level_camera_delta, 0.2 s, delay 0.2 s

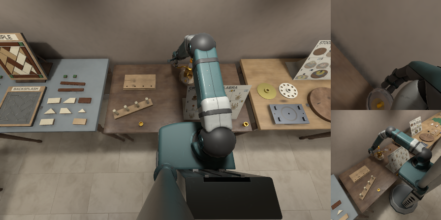R 81 840 739, 1 100 -2, -13 2 99, 63, tips 14 6 124, 24 85 126, 7 84 125. Base. Head 0 69. Camera 988, 0 93 36, 100 0 0

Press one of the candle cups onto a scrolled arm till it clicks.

R500498500500500500505t501499500i500504500m500505500 B500500500 E500499
